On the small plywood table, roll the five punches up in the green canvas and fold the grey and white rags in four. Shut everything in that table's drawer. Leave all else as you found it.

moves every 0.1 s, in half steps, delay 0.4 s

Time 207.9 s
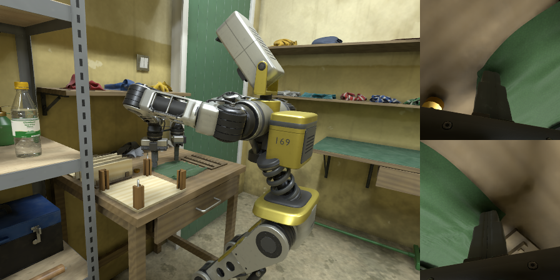C513 R461597540500600500473500596026e527521560 L440598510501600501600499503015e442518442

R502504496 L502504498
R500506498 L502506498
R500508498 L502506500
L502506500
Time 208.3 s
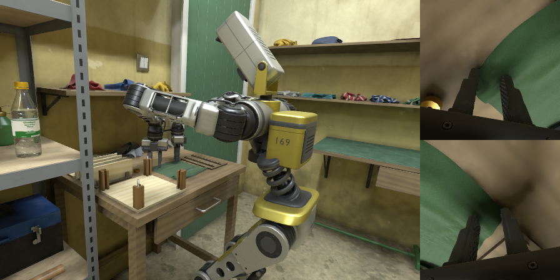C513 R461597539500600500473500596028e527521560 L441598510501600501600499503028e442517442

R502504500 L500504500
L500504500
R500502500 L500502500
hold
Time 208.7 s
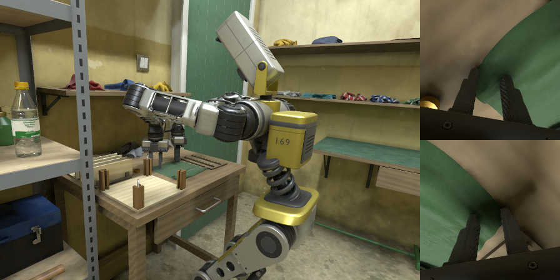C513 R462598539500600500473500596028e527521560 L441599510501600501600499503028e442518442

hold
R500500500500502500500 L502502500498498500500
R500500498500506500500 L502502500498496500500
R500500496500508500500 L502500500500494500500
R500500496500510500500 L504500498500492500500
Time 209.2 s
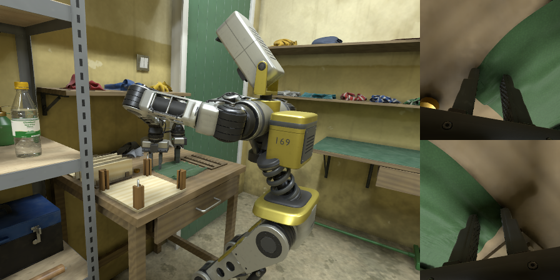C513 R462599539500600500473500596028e527521560 L441599510501600501600499503028e442518442

R500500496500510500500 L504500498500490500500
R500500498500510500500 L504500500500490500500
R500500498500508500500 L502500500500490500500
R500500498500506500500 L502498500
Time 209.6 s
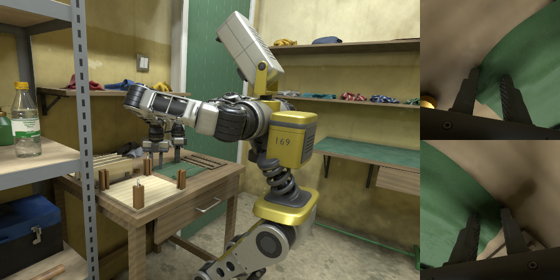C513 R462599538500600500478500598028e527521560 L442599510500600500600500508028e442518442

L502498500500498500500
R500500500500502500500
hold
hold
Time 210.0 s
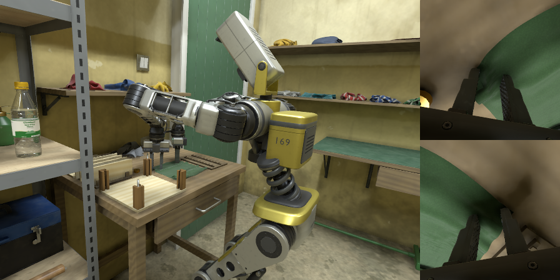C513 R462599538500600500484500599028e526521560 L442599510500600500599500514028e442517442

L500504500
R500504500 L500508500
L500510500
R500504500 L500512500
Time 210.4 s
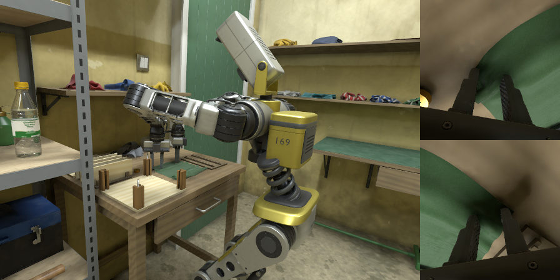C513 R462599538500600500485500599028e526521560 L442599510500600500599500514028e442517442

R500504500 L500514500
R500506500 L500512498498500500500
R500506500
R500508500
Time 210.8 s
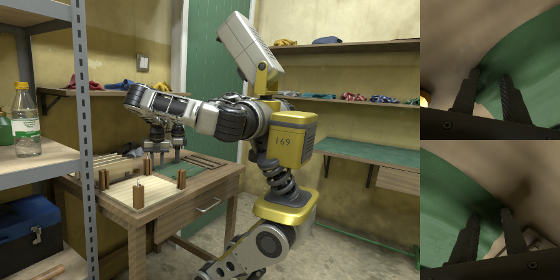C513 R462599538500600500485500599028e526521560 L442599510500600500599500514028e442518443

hold
R500508500498500500500
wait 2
R500508500500500500490 L500510500500500498490
R500506500500500500490 L500510500500500498490
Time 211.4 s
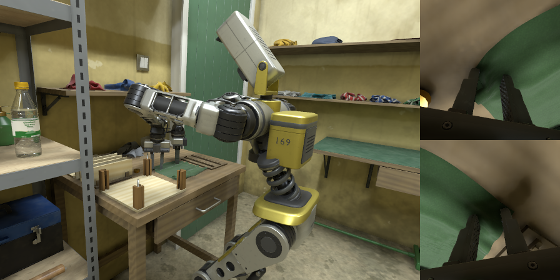C513 R462599538500600500485500599028e526521560 L442599510499600499599501514028e442518443

R502506500498500498491 L500512498500500498491
R502508502498500498491 L500510498500500500491
R500508502500500500495 L502510498498500500495
hold
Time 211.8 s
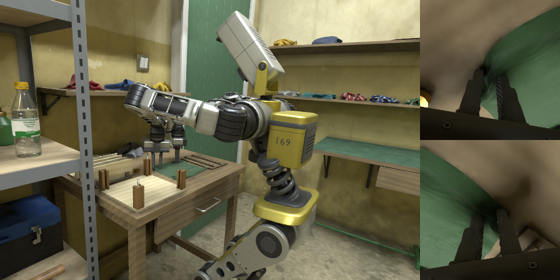C513 R462599537499600500485500599018e526521560 L442599510500600500599500514018e442518443

R502508502
L498512498500500498500
R502506502
L498510498
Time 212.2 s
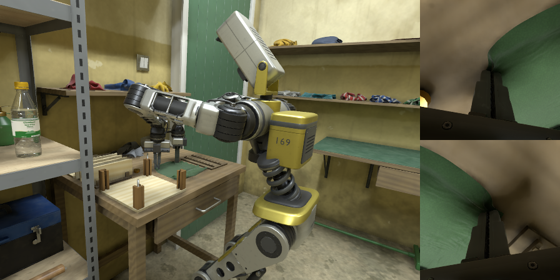C513 R462599537499600500485500599002e526521560 L442599510499600500599501514002e442517443

R502508502
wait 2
L500508498
hold
L498510498
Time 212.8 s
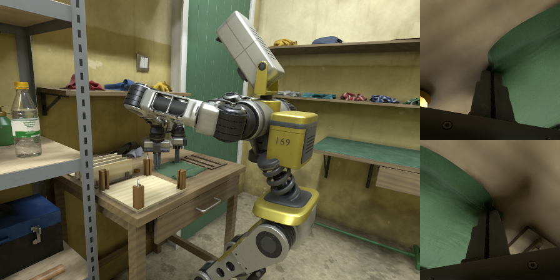C513 R462599537499600500485500599002e527521560 L442599510500600500599500514002e442518443

hold
hold
hold
hold
hold
R502510502 L498508498
hold
R502508502
L498510498
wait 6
L498508498
hold
hold
L498510498
hold
hold
hold
hold
hold
L498508498
R502510502
hold
R502508502 L498510498
hold
hold
hold
hold
hold
L498508498
hold
hold
L498510498
hold
hold
hold
hold
hold
L498508498
R502510502
hold
R502508502 L498510498
hold
hold
hold
hold
hold
R504502500 L500504496
R506494499500500498500 L503496494
R506484497 L503486494
R509474495 L505474494
R511466493500500498500 L509466493
R513460491 L511460491
R517458490 L513460487
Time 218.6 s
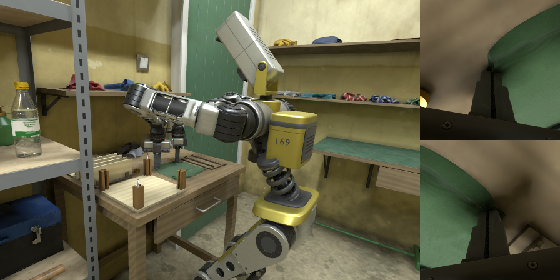C513 R462599537500600500485500599002e527520560 L443599509500600500599500515002e442517442

R519460488 L515460485
R519462488 L519462486
R519464486 L519464486
R524464484 L522466482
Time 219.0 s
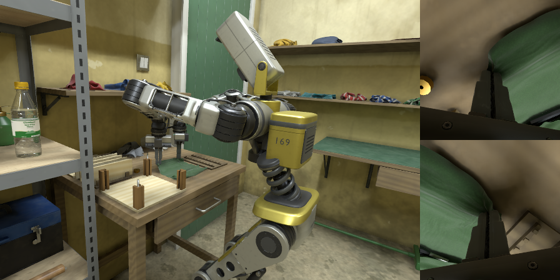C513 R465591535500600500485500599002e529515561 L445591508500600500599500515002e442512439

R526466482 L524466480
R526470480 L526468480
R528474480 L526472478
R530474479 L528476476
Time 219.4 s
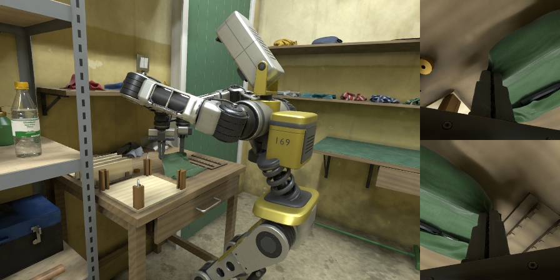C513 R469582532500600500485500599002e533510563 L449583505500600500599500515002e442507435

R532478477 L530478477e505476484
R532482477 L532482475
R534484477 L535484473
R534488475 L535488473
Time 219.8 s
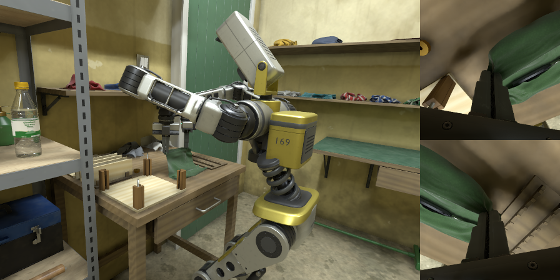C513 R475576528500600500485500599002e536506564 L455576500500600500599500515002e443503431

R537492473e512482499 L535492473
R537498473 L535498473
R536500475 L535500473
R532502477 L530502477
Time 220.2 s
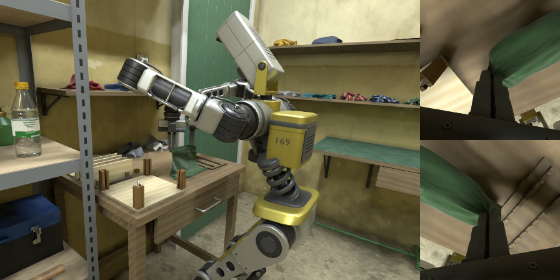C513 R482572523500600500485500599002e539503565 L462572495500600500599500515002e444499427

R526504480 L526504480
R519506486 L520504484
R515504491 L513504489
L507502495
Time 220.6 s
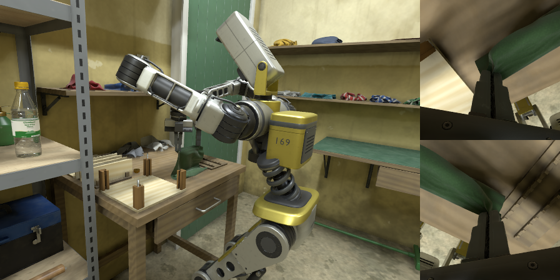C513 R490571517500600500485500599002e541500565 L470571490500600500599500514002e444497425

R502502500
hold
hold
R504504498 L502502498
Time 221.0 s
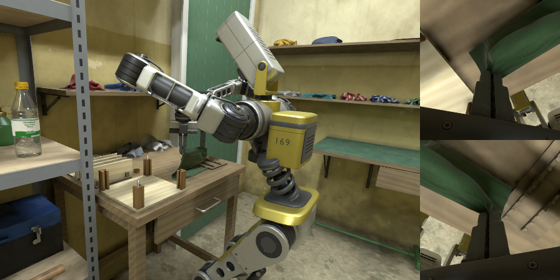C513 R494572514500600500485500599002e542500565 L474572487500600500599500515002e444497424

R507506495 L507506495
R511510493 L511510491
R515512491 L513512489
R519516488 L517514488
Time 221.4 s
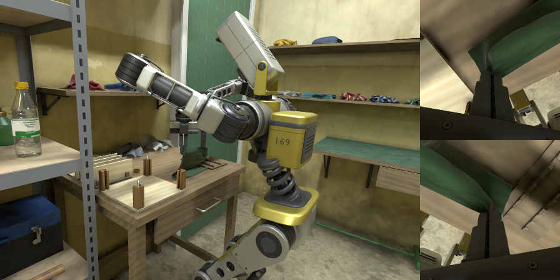C513 R494572514500600500485501599002e542500565 L474572486500600500599500515002e444497424

R522520484 L520518484
R522522484 L522522482e501496506
R521522486 L520522484
R519524486 L519524486
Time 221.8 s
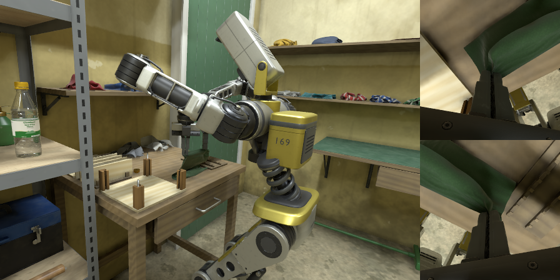C513 R497574512500600500485500599002e542500565 L477574484500600500599500515002e444497424

R517526488 L517526486
R517528488 L517528488
R517530488 L515528487
R517530490 L515530487
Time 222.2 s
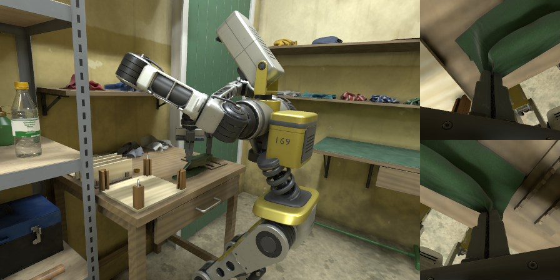C513 R501579508500600500485500599002e540501565 L481579481500600500599500515002e444497425

R515530489 L515530489
R513532491 L513532489
R511532493e486512495 L511532491
R511532493e486512495 L509532493
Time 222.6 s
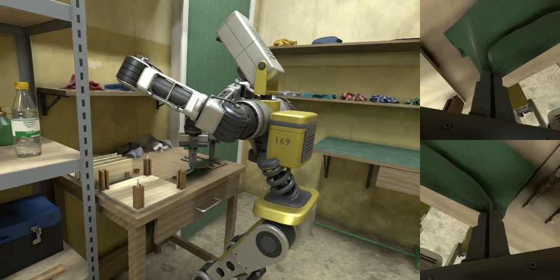C513 R505585505500600500485500599002e538504564 L485586478500600500599500515002e443499428

R511532493e486512495 L509532493
R509530495 L507530495
R504524496 L505526494
R504520498 L502518496
